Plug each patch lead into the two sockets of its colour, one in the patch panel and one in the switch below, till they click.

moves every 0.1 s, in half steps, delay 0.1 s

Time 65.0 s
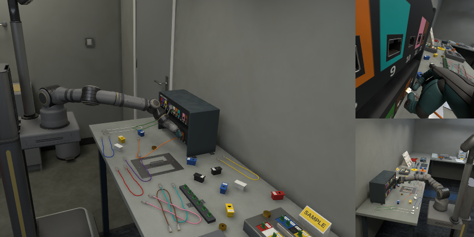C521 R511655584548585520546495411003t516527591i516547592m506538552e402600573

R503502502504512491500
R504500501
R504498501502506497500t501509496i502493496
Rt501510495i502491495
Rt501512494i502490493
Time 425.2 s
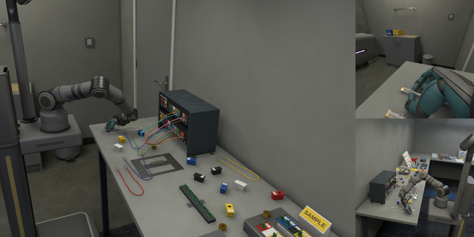C521 R399676639439573470457500590002t515528590i516547592m505537556e410591581

R500498500m500500498
R500486500
R500470500
R493448495498500506500t501512494i502489493m500501498
R482430490494502513500t500507496i501493496
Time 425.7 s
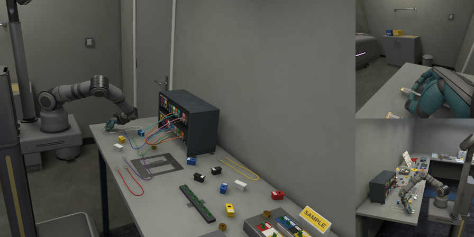C521 R399672639438573470457500590002t515528590i516547592m505537554e409588580

R457416478485504533500
R433408464475506551500e485474473
R417400455469508566500t501509496i502491495e487482469
R418394453467510572500t501511495i502490494
R442380468471516570500t502512494i503489493
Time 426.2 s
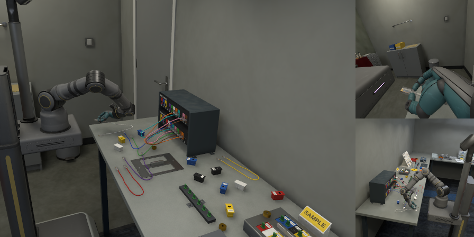C521 R385653632418544464461501592002t515528590i516547592m505538553e406582575

R474364482477520565500t502514493i502487492
R507344500482528558500t502515492i503486491
R529330510485532553500t502516491i503485490
R534322511488536545500
R529322508493540539500
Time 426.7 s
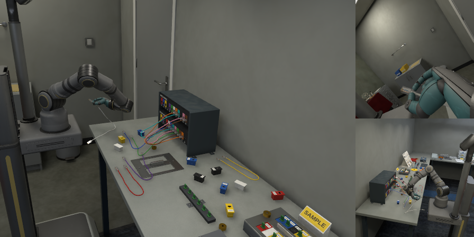C521 R385620632402504478478501598002t515528590i516547592m505538553e398572569

R514322497496548531500
R501332491499552523500
R492372490499544516500
R492418494499530509500
R497452498500518507500
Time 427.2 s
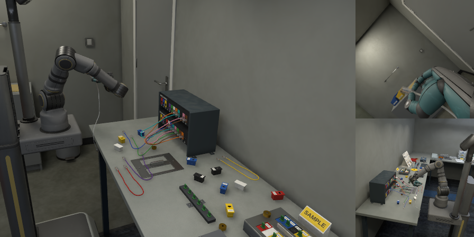C521 R385590632401489508508502600002t515528590i516547592m505538553e374553568

R498466499502512504500
R498470496501512503500
R495470497501510503500
R497472498501510503500t502512494i502489493
R498472496501510503500t501507497i501493496
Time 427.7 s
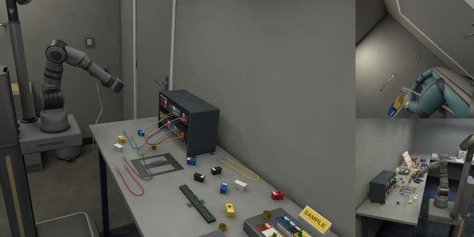C521 R384584631402487517517502599002t515528590i516547592m505538553e365548573

R498472496502510501500
R498472496501510503500e456486550
R498474496501510503500e463492526
R498470496501512503500e465498491
R495452494501518503500e451508420
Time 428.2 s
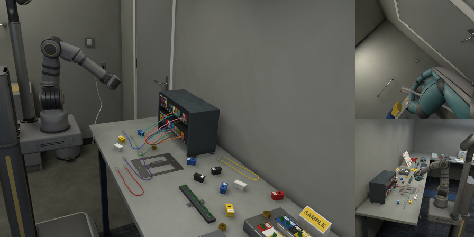C521 R384578631404486524524502597002t515528590i517547592m505538553e357546580

R490428490501528503500e427522373
R483406486501534503500t501508496i501492495e405536362
R479388485502542504500t501510495i501490494e381548380
R477374484502548504500t501511494i501490493e369560405
R479382488502544504500t502510495i500490494e381558433
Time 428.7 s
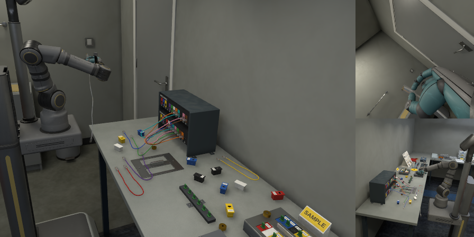C521 R381560629412483545546502589002t514528590i517547592m505538553e339553557

R484408489502534504500t502512494i501489493e408542468
R492444494502522504500t503514493i503488492e442524492
Rt503515492i503486491e469510503
Rt503516491i503486490
Rt503511494i502490493
